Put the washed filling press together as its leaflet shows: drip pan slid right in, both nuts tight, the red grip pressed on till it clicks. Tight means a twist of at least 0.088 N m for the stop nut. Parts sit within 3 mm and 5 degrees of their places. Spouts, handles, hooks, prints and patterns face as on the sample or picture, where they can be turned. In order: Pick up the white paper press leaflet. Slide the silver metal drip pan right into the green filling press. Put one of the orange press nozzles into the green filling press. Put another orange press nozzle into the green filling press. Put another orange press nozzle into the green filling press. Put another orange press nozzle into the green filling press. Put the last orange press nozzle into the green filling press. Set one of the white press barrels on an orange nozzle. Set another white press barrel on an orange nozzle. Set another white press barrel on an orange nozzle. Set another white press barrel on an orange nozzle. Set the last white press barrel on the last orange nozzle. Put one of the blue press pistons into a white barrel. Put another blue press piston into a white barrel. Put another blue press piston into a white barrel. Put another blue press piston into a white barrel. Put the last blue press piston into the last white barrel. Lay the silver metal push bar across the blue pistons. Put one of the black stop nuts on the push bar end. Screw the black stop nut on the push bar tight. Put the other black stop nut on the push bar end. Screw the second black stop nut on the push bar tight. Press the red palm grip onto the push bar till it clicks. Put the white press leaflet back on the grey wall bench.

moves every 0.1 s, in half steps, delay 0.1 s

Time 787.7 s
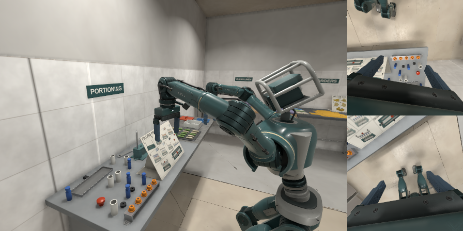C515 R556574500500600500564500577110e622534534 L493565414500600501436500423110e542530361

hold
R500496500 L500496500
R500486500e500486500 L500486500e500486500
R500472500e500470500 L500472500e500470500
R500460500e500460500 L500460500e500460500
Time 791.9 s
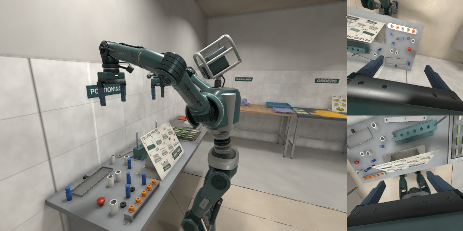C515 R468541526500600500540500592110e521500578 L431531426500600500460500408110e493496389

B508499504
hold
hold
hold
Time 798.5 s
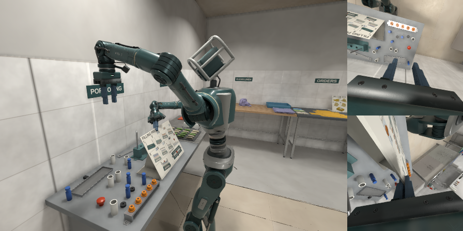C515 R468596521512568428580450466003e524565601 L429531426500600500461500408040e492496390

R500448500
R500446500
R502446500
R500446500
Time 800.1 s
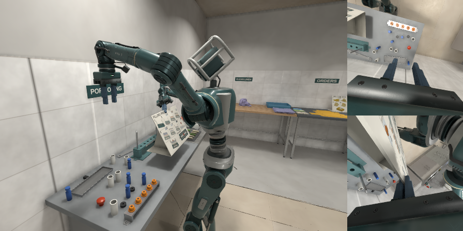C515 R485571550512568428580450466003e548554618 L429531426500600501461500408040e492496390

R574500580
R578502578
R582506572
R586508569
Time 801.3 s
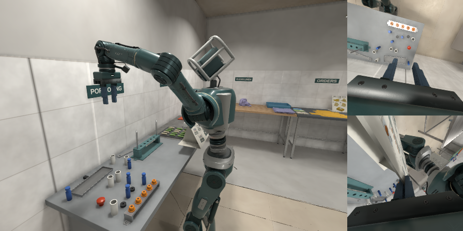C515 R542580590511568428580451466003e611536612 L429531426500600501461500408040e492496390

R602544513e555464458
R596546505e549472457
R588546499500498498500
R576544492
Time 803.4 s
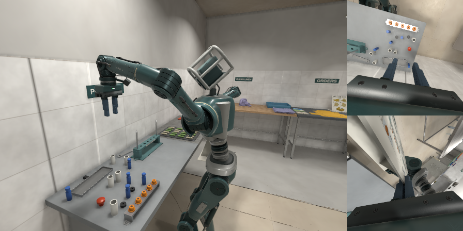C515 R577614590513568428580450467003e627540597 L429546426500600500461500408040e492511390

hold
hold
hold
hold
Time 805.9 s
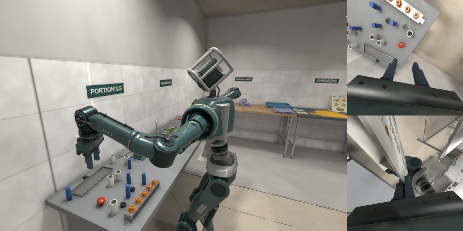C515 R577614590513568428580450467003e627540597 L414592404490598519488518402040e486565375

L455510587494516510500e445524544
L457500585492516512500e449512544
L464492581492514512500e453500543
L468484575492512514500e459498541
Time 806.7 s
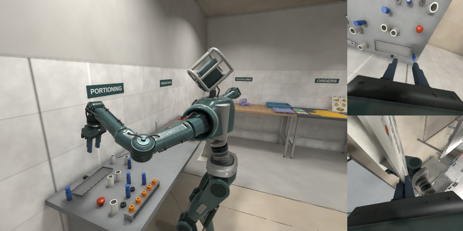C515 R577614590513568428580450467003e627539597 L400590435478597511469503405040e469567390

L493490518498504506500
L498496508
hold
hold
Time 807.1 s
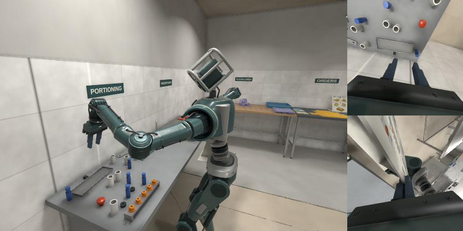C515 R577614590513568428580450467003e627540597 L398588440475596509465500406040e466566393

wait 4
L494510506
L484520514500500502500
L469540527502498506500
L457556539504498510500
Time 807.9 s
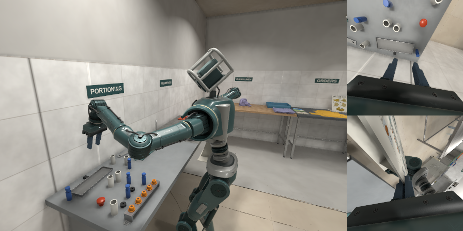C515 R577614590513568428580450467003e627540597 L396591442474596510466500406040e465567395

L449570546504498510500
L442574550504498512500
L442578552504498512500
L444580550504498512500
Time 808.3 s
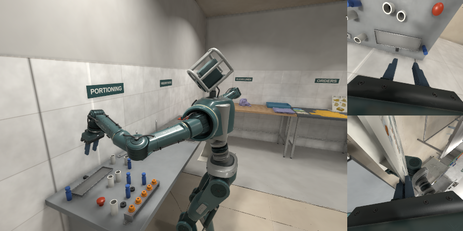C515 R577614590513568428580450467003e627540597 L384606452466593512467500405040e461574404

L445582548504498512500
L447584548504498512500
L451588545504498512500
L455588541504498514500e490530556
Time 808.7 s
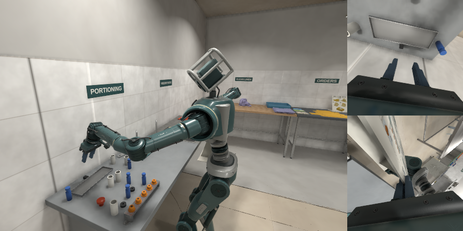C515 R577614590513568428580450467003e627540597 L374622461460591513469500405040e459580413

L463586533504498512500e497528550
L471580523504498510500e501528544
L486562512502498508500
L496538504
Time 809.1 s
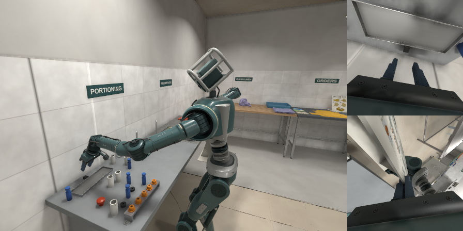C515 R577614590513568428580450467003e627540597 L366640469453587515470500404040e458586424

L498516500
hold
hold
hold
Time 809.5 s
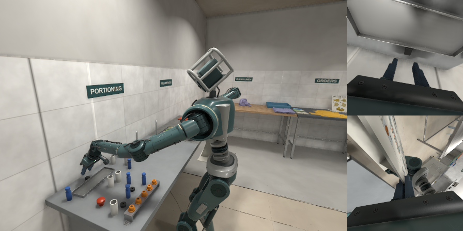C515 R577614590513568428580450467003e627540597 L365646469451586514471499404040e458588426

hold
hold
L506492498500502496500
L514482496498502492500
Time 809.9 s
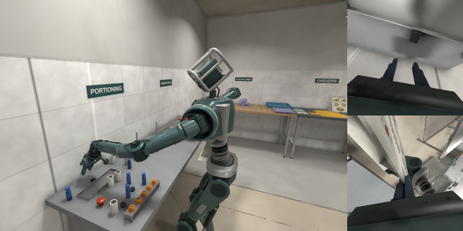C515 R577614590513568428580450467003e627540597 L365646469451586515471500404040e458588426

L524474493496502486500
L532474489495502482500
L534490485495502482500
L535512481495502482500
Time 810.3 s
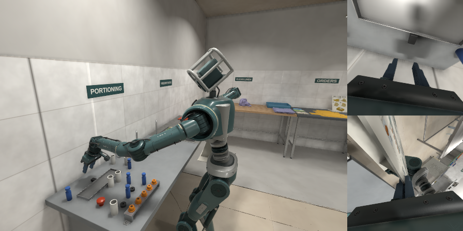C515 R577614590513568428580450467003e627540597 L370641467459590513469500405040e458586423

L535524483495500482500
L528524485496500486500
L518520493498502492500
L506516496498500496500
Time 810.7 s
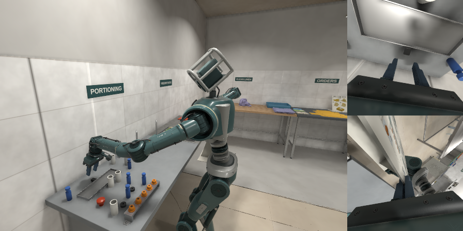C515 R577614590513568428580450467003e627540597 L377645464471595510468500405040e458587421

L500510500
hold
L500500500
hold
L500502500
L502510498
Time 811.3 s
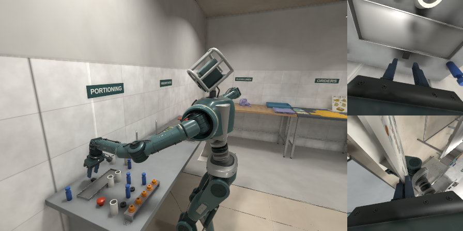C515 R577614590513568428580450467003e627540597 L378647464472596509469500405040e458587422

L504522498500502500500
L504534500
L502540502
L500536502
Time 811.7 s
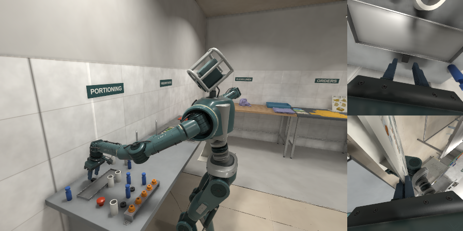C515 R577614590513568428580450467003e627540597 L378652463472596510468500405040e459590423

L498526500
L498514500
hold
hold
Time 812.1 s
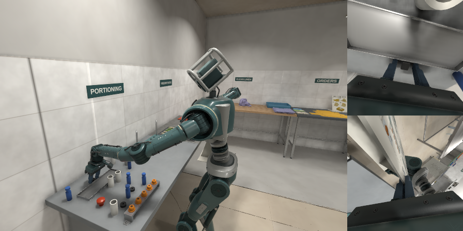C515 R577614590513568428580450467003e627540597 L378657464472596510468500405040e459591425

L500498498500500500470
hold
L500500500
hold
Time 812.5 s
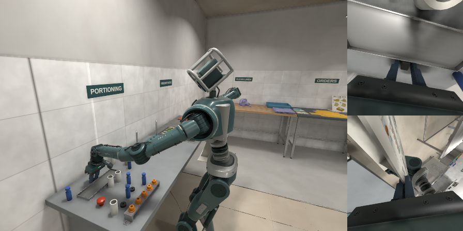C515 R577614590513568428580450467003e627540597 L378657463472596510468500405022e459591425

hold
hold
L500498502
L500488502
L500474500
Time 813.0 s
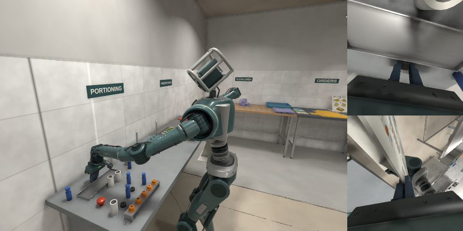C515 R577614590513568428580450467003e627540597 L378657464472596510468500405020e459591425

L498458498
L500448498e492476486
L500446500e492474484
L502448500
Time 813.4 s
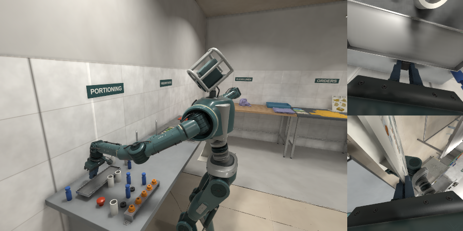C515 R577614590513568428580450467003e627539597 L378649463472595510468500405020e459588422

L502452500500504498500
L504452502500508498500
L514452506500518500500
L528450513500530500500
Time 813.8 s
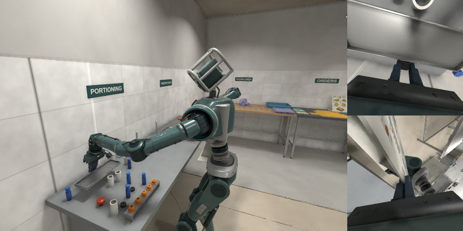C515 R577614590513568428580450467003e627540597 L379638464473596511463500407020e458583418

L539456519500536498500
L549464525500538498500
L557472530500538500500
L559478532500538500500
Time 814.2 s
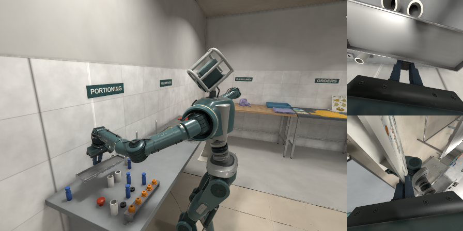C515 R577614590513568428580450467003e627540597 L388629469476595518440500420020e460582411

L561484532500538498500
L561488532500538498500
L563492532500538498500
L563494530500538498500
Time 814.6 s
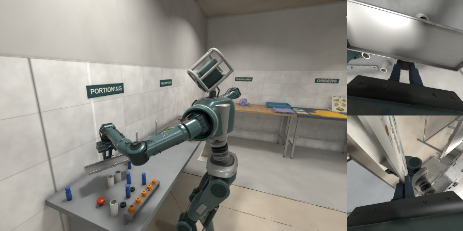C515 R577614590513568428580450467003e627540597 L399626475481595523422500438020e461582408

L563496530500538498500e504496490
L563496532500538500500
L563498532500538500500
L563500530498538498500
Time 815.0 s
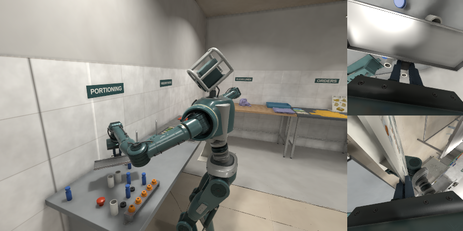C515 R577614590513568428580450467003e627539597 L415625482490595528406500466020e463582405

L563502530498538498500
L565502530500538500500
L565504528500538500500
L563504528500538500500
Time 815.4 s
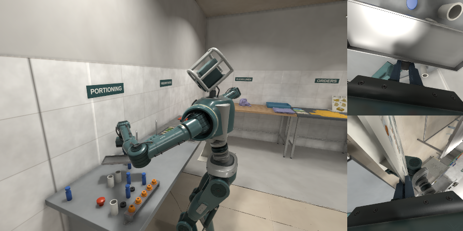C515 R577614590513568428580450467003e627539597 L429626489498595530400500494020e463584406

L563504530500538498500
L563504530498538498500
L563506528498538500500
L563506528500538500500
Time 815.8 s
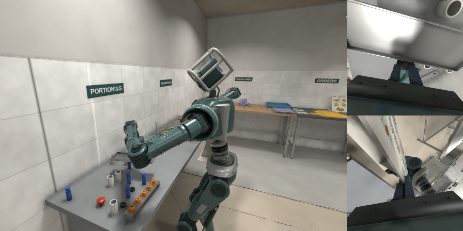C515 R577614590513568428580450467003e627539597 L443627495507596529403500523020e462586409

L563508528500538500500
L563510528500538500500
L563510528498538500500
L561510528498538500500
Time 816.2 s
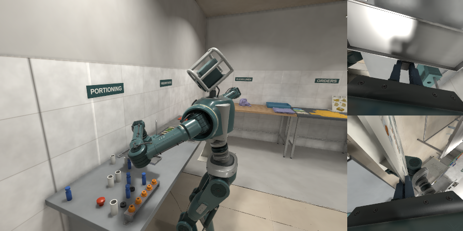C515 R577614590513568428580450467003e627539597 L455629501514595526412500547020e462588413

L561510528500538500500
L561510526500538500500e493508534
L561512528500538500500e493506540
L559512530500538500500
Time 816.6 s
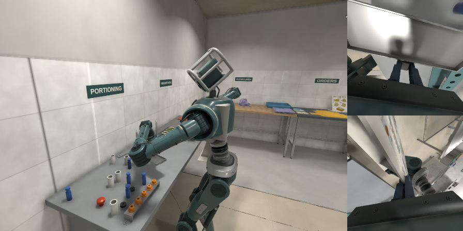C515 R577614590513568428580450467003e627539597 L470632507522595520431500573020e460591423

L557514530500538500500
L557516530500538502500
L557518530500536502500
L555518532500536500500
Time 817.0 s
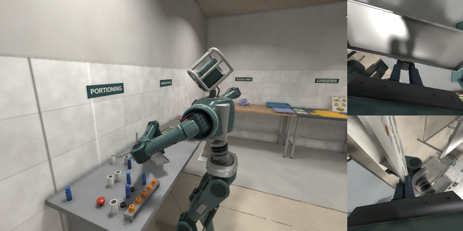C515 R577614590513568428580450467003e627539597 L482636514526596513455500589020e460594434

L553520534500538500500
L549522535500538502500
L543524537500538502500
L537528541500538500500
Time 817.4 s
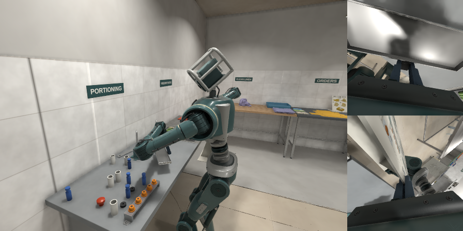C515 R577614590513568428580450467003e627539597 L494641521529596505482500598020e462597447

L521532545500538500500
L503534546500536502500
L481532543500536502500
L465528537502536502500
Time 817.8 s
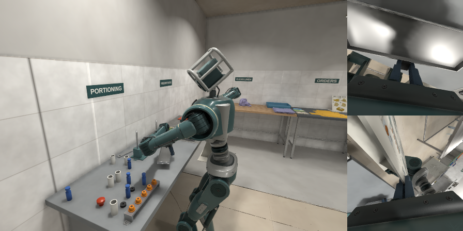C515 R577614590513568428580450467003e627539597 L497647530530595497507500600020e464597458

L461520527502530500500
L465516517500522500500
L472514511
L480512507
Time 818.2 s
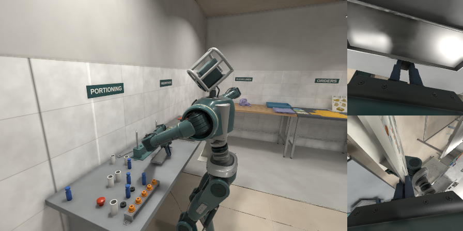C515 R577614590513568428580450467003e627539597 L489653536529595490531500595020e466595467

L490508504502500502500
hold
hold
L498498500500500502500
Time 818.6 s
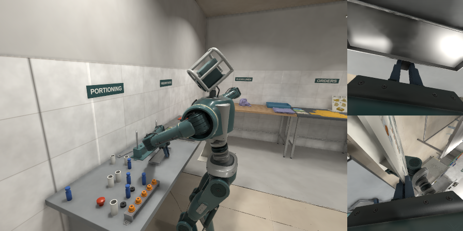C515 R577614590513568428580450467003e627539597 L488655537528595491531500595020e467596467

hold
L500500500
L500504500
L500508500
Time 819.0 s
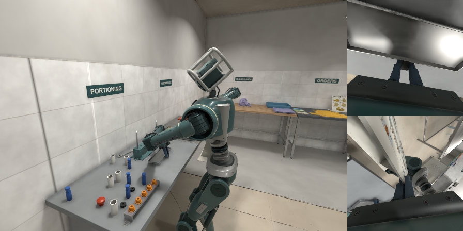C515 R577614590513568428580450467003e627539597 L487655537528596491531500595020e467596467

L500508500
L500508500
L500508500
L500510500
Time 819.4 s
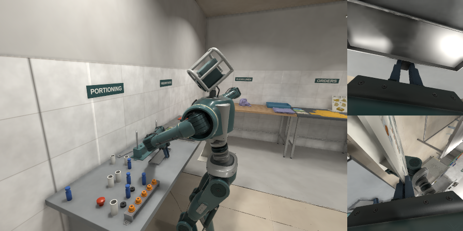C515 R577614590513568428580450467003e627539597 L487657537528596492531499595020e467597467

L500498500
hold
L500498500
hold
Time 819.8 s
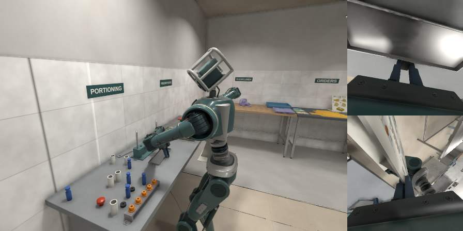C515 R577614590513568428580450467003e627539597 L487657537528596491531500595020e467596467

hold
hold
L500500498500500500510
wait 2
L500500500
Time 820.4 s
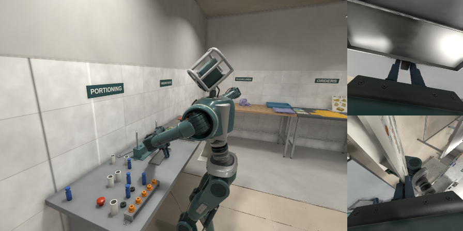C515 R577614590513568428580450467003e627539597 L488657537528596491531499595030e467597467

L500494500
L498480500
L496474502500500502500
L494476504502500504500
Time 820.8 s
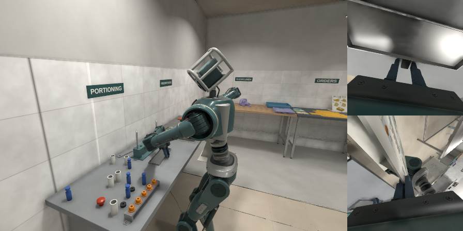C515 R577614590513568428580450467003e627539597 L487654537528596491531500595030e466595467

L490480504504500510500
L484484504505500518500
L486486504509500526500
L490484502511500532500
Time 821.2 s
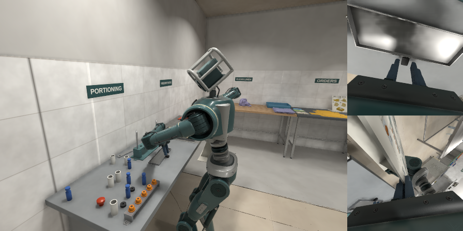C515 R577614590513568428580450467003e627539597 L485650538520598494531500595030e465593467

L496482498511500536500
L502482498511500536500
L508484498513500536500
L512488498513500536500
